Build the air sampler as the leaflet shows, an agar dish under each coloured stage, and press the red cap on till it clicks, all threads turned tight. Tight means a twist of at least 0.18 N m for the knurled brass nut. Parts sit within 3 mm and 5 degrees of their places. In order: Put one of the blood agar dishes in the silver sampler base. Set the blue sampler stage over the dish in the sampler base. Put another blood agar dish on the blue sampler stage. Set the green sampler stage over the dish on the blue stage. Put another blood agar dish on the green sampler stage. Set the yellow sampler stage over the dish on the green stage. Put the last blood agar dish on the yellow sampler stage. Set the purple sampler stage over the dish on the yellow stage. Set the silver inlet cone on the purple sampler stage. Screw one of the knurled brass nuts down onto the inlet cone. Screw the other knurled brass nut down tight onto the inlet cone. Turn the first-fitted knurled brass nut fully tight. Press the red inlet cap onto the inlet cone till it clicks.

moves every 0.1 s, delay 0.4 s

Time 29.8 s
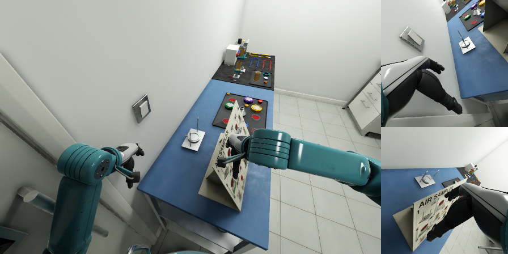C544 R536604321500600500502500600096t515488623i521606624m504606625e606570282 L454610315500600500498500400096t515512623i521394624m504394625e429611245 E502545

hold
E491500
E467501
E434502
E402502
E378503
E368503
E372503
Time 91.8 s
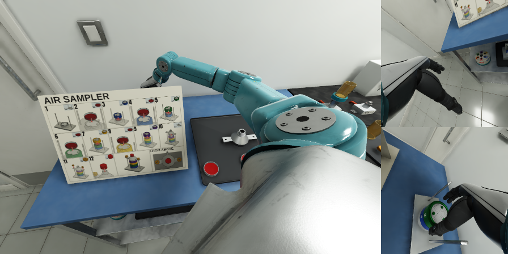C545 R455602396500600501410500543083t515498625i521595625m504596625e539557351 L413615235505600496580494440096t515512623i521394624m504394625e456612174 E447546

R534478483500495500500
R543487480500490500500
R547494478499487500500
R548500477499486499500
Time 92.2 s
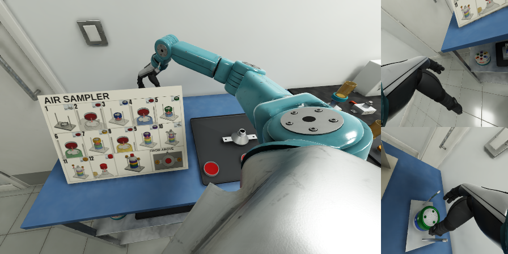C545 R457588395500600501410500543083t515498625i521595625m504596625e541552352 L413615235505600496580494440096t515512623i521394624m504394625e456612174 E447546

R548503476499485499500
R548505475499484500500
R547506475499484500500
R547508474499484500500
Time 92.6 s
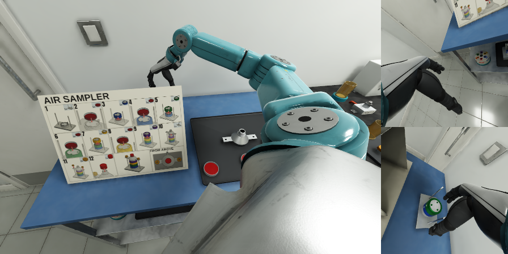C545 R473582387500600501405499532083t515498625i521596625m504596625e560547350 L413615235505600496580494440096t515512623i521394624m504394625e456612174 E447546

R545510473499484500500e531469473
R545512472499485500500e527477473
R544513471499485500500
R542515470499484500500
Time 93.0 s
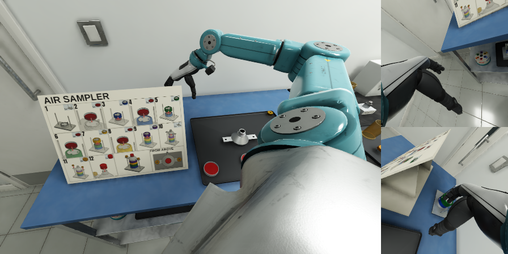C545 R494583377500600501401500510083t515498625i521596625m504596625e580535341 L413615235505600496580494440096t515512623i521394624m504394625e456612174 E447546

R541517469499484499500
R539518469500485499500
R538519468500485500500
R537520466499485500500
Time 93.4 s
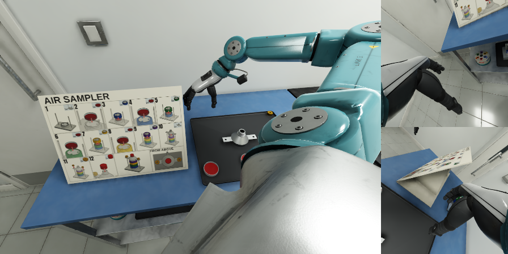C545 R513588365500600501401500488083t515498625i521596625m504596625e592524329 L413615235505600496580494440096t515512623i521394624m504394625e456612174 E447546

R536521466499484500500
R535522467500484499500
R534523467500485499500
R533524468499487499500
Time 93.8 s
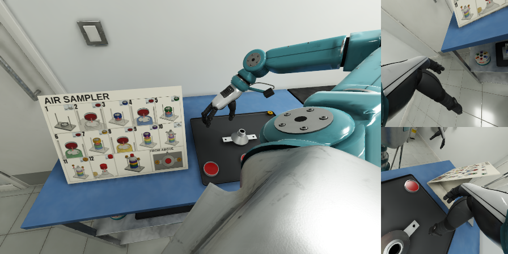C545 R530596351500600501406500465083t515498625i521596625m504596625e600520318 L413615235505600496580494440096t515512623i521394624m504394625e456612174 E447546

R529524472499490500500
R523522479500494500500
R514518486
R507513493500499499500
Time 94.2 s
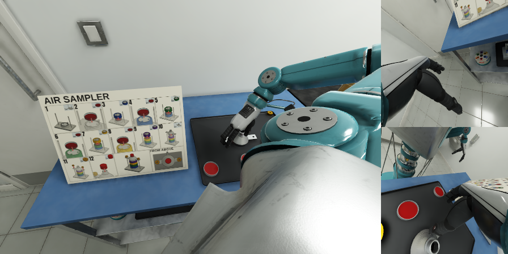C545 R545605337500600501417500445083t515498625i521596625m504596625e604519310 L413615235505600496580494440096t515512623i521394624m504394625e456612174 E447546

R503507498
R501503500
hold
hold
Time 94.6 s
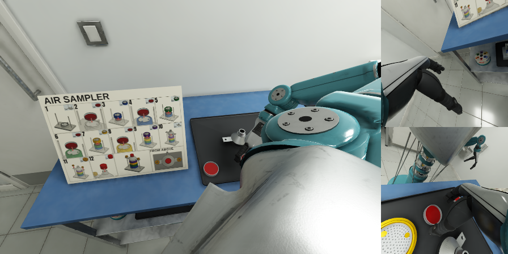C545 R555614327499600500422500437083t515498625i521596625m504596625e606519306 L413615235505600496580494440096t515512623i521394624m504394625e456612174 E447546

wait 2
R500505500t500504500i500495500m500495500
R500509500
R500509501t500504500i500495500m500495500
R500507501t500504500i500497500m500496500
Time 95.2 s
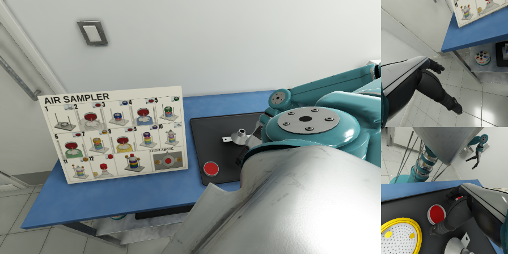C545 R556616327500600500423500437083t515498625i521596625m504596625e606520306 L413615235505600496580494440096t515512623i521394624m504394625e456612174 E447546

Rt499500500i500499500m500499500
Rt500509500i500494500m500497500
Rt500501500i500499500m500499500
Rt500505500i500496500m500497500
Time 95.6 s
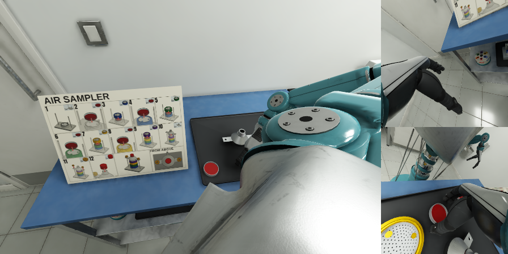C545 R556619327500600500423500437074t515502625i521591625m504591625e606521308 L413615235505600496580494440096t515512623i521394624m504394625e456612174 E447546

Rt500501500m500497500
Rt500503500i500495500m500495500
Rt500503500i500495500m500495500
Rt500503500i500495500m500495500
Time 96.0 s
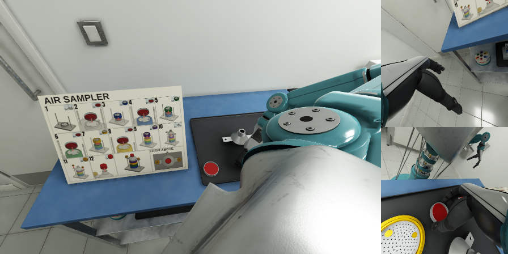C545 R556620327500600500423500437066t515507625i521587625m504588625e606522309 L413615235505600496580494440096t515512623i521394624m504394625e456612174 E447546

Rt500503500i500495500m500495500
Rt500503500i500495500m500495500
Rt500504500i500495500m500495500
Rt500499500i500501500m500495500
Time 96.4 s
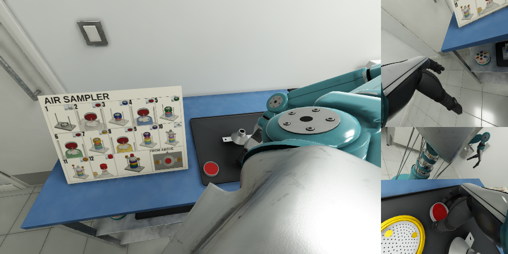C545 R556620327500600500423500437057t515510625i521581625m504582625e606522308 L413615235505600496580494440096t515512623i521394624m504394625e456612174 E447546

Ri500501500m500495500
Rt500502500i500498500m500500499
Rt500508499i500494499m500500499
Rt501513499i500492499m500499499
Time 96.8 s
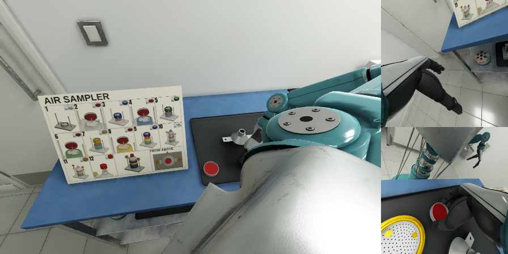C545 R556620327500600500423500437051t515511625i521577626m504576625e606522308 L413615235505600496580494440096t515512623i521394624m504394625e456612174 E447546

R500499500m500497500
R500491500t501512499i500492499m500496500
R498481502
R490472510500502500500
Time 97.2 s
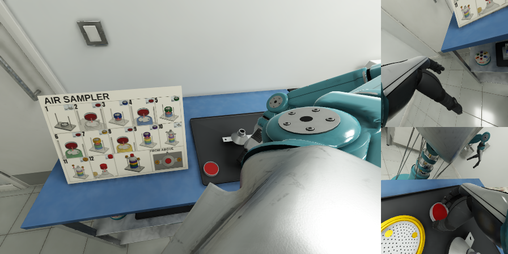C545 R556620327500600500423500437050t515511624i521576625m504576625e606522308 L413615235505600496580494440096t515512623i521394624m504394625e456612174 E447546

R481467519500505500500
R473468526499509500500
R469471530499513500500
R466474532500515500500
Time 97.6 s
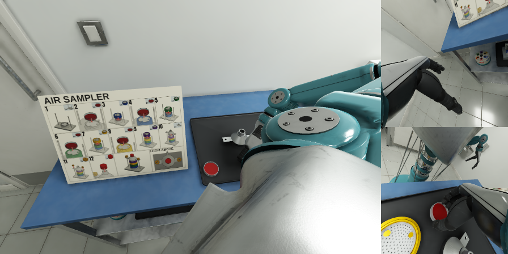C545 R555615328500600500422500437049t515512624i521576625m504575625e606520307 L413615235505600496580494440096t515512623i521394624m504394625e456612174 E447546

R465477533501516501500
R465479534501516501500
R464480533500516500500
R462481533500517500500
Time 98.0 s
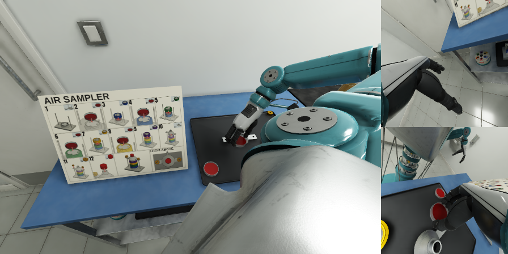C545 R543601339501600499414500449049t515512624i522576625m504575625e604518309 L413615235505600496580494440096t515512623i521394624m504394625e456612174 E447546

R462482532500517500500
R461483532500516501500
R460484531501516501500
R458486530501516500500
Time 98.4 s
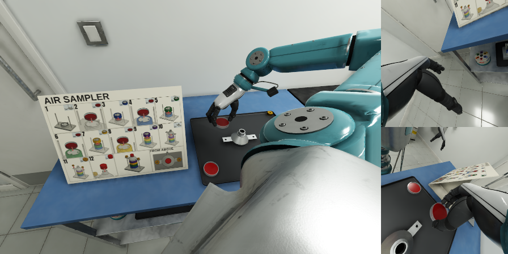C545 R528592353501600500404501471049t515512624i522576625m504575625e600519318 L413615235505600496580494440096t515512623i521394624m504394625e456612174 E447546

R457487529500516500500
R456489528500517500500
R456491527501517500500
R455494526501516501500
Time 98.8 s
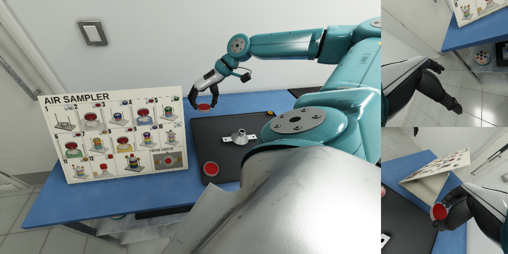C545 R511585367500600500400500495049t515512624i522576625m504575625e592523329 L413615235505600496580494440096t515512623i521394624m504394625e456612174 E447546

R453495525501516501500
R452497524501517500500
R452498523501516499500
R452500523501514499500
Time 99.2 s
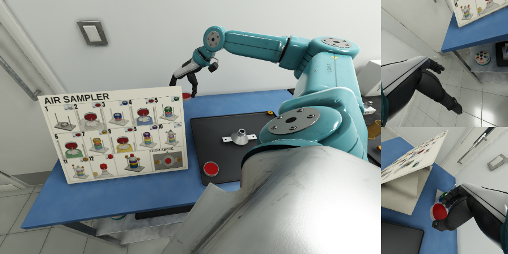C545 R492580378500600499402500519049t515512624i522576625m504575625e580534341 L413615235505600496580494440096t515512623i521394624m504394625e456612174 E447546

R454502522501512500500
R462505518501508500500
R472507513501504500500
R484509508501502499500
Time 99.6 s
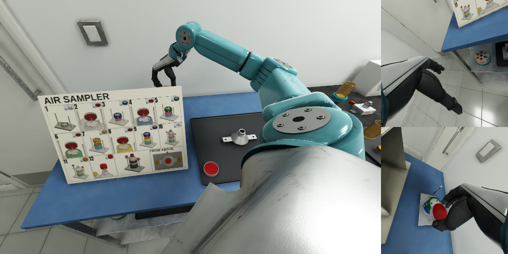C545 R471579389500600499409500541049t515512624i522576625m504575625e559549350 L413615235505600496580494440096t515512623i521394624m504394625e456612174 E447546

R492508504
hold
R500502500
hold
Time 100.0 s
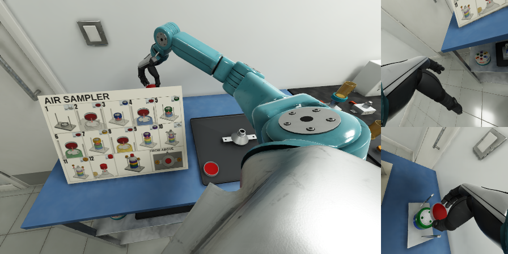C545 R456582395500600499414500551049t515512624i522576625m504575625e539554352 L413615235505600496580494440096t515512623i521394624m504394625e456612174 E447546

R500500500
hold
hold
hold
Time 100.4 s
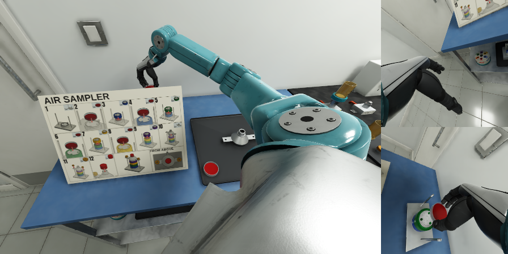C545 R455583396500600500414501551049t515512624i522576625m504575625e537554352 L413615235505600496580494440096t515512623i521394624m504394625e456612174 E447546

R500510500501500500500
R499521501
R499531501
R499533500
R500530500501500500500
R500523500
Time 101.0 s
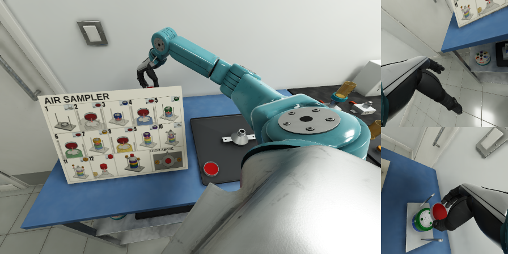C545 R455586396500600500414500551049t515512624i522576625m504575625e537555351 L413615235505600496580494440096t515512623i521394624m504394625e456612174 E447546

R500515500
R500508500
R500503500
Ri499492499m501496499
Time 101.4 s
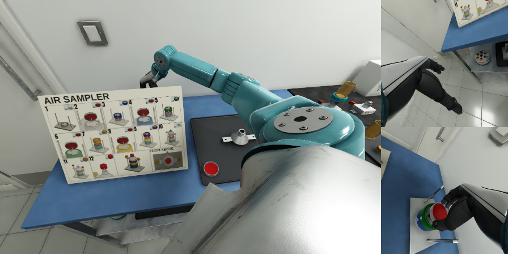C545 R455599396501600501414500551049t515512624i522576625m504575625e538560350 L413615235505600496580494440096t515512623i521394624m504394625e456612174 E447546

hold
hold
hold
Rt500506500i500496500m500498500
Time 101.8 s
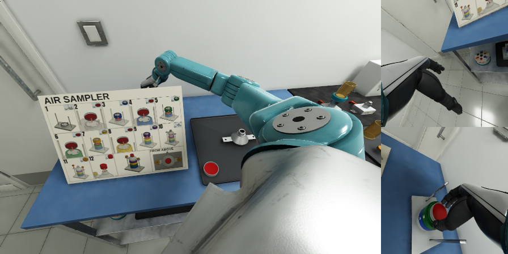C545 R455602396500600501414500551049t515512624i521576625m504575625e538561349 L413615235505600496580494440096t515512623i521394624m504394625e456612174 E447546

Rt500501500i501500500m499500500
Rt500499500i500501500m500501500
Rt500499500i500502500m500502500
Rt500498500i499502500m500502500
Rt500497500i500503500m500503500
Rt500493500i500509500m500511500
Rt500488500i500514500m500515500
Rt500487500i500515500m500516500
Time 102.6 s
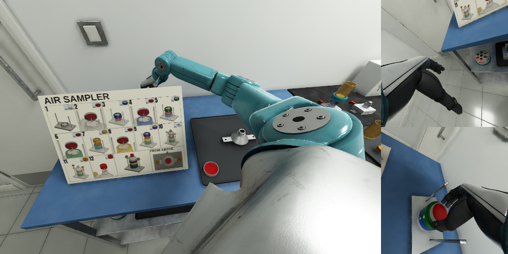C545 R455602396500600501414500551053t515510625i521578626m504577626e538562349 L413615235505600496580494440096t515512623i521394624m504394625e456612174 E447546

Rt500493500
hold
hold
R500495500
R500485500
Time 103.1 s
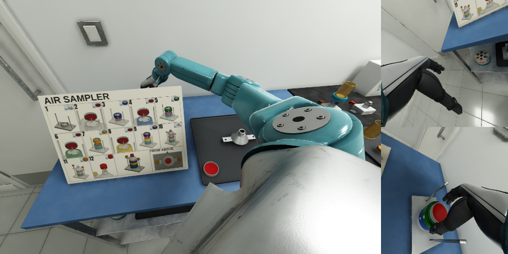C545 R455602396500600501414500551080t515498625i521593626m504593626e538562349 L413615235505600496580494440096t515512623i521394624m504394625e456612174 E447546

R501476500
R500471500
R504469499e503486504
R510468496e509485504
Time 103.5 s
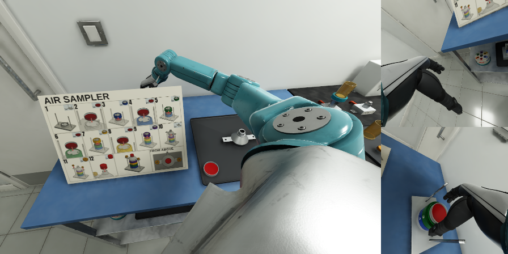C545 R455601396500600501414500551086t515496625i521597626m504597626e538561349 L413615235505600496580494440096t515512623i521394624m504394625e456612174 E447546

R523474492499496500500e523487502
R537484486499490500500
R549496483500486500500
R553503482500484500500
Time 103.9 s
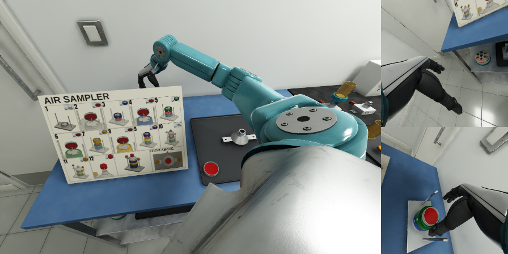C545 R456588396500600501414500551086t515496625i521597626m504597626e539557351 L413615235505600496580494440096t515512623i521394624m504394625e456612174 E447546

R553509481499482500500
R552511480499481500500
R552511480499482499500
R552511480499482499500
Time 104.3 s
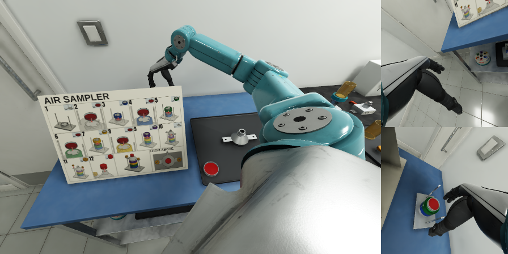C545 R473583390500600502407499538086t515496625i521597626m504597626e554552350 L413615235505600496580494440096t515512623i521394624m504394625e456612174 E447546

R551512479499482500500
R551512478499482500500e524466477
R551512477499484500500
R551512476499488500500
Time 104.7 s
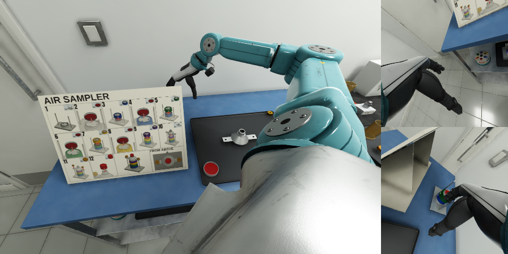C545 R495587382500600501401500512086t515496625i521597626m504597626e576539343 L413615235505600496580494440096t515512623i521394624m504394625e456612174 E447546

R551512475499494500500
R549512474499498500500
R548512473
R548512472
